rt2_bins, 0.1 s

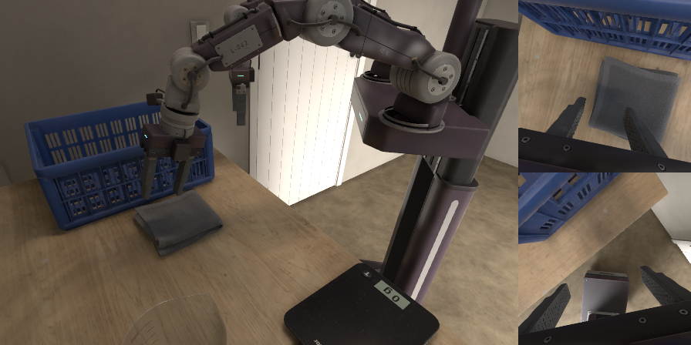R 511 49 1032, 0 0 -100, 32 -95 0, 110. L 595 428 996, 29 10 -95, -66 -70 -27, 60. Camera 316 932 1378, 12 -84 -52, -99 -16 2

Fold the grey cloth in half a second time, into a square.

0 128 128 128 128 128 128 1 116 122 136 124 140 128 34
